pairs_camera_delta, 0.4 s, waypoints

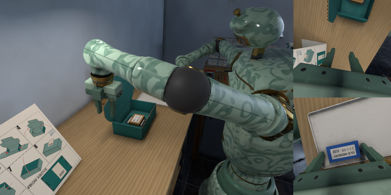R 198 -16 1151, -11 98 18, -94 -16 28, 108. L -143 50 629, -4 83 55, 94 21 -25, 42. Base. Camera 576, -1 -87 -49

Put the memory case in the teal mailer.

R: position x=+0 y=+0 z=-1 rotation rx=-0.1 ry=+0.7 rz=+0.4 grip=-23 | L: position x=+0 y=+1 z=+0 rotation rx=+0.3 ry=-0.2 rz=+0.0 | base forward=+0 left=+0 turn_left=+0.0
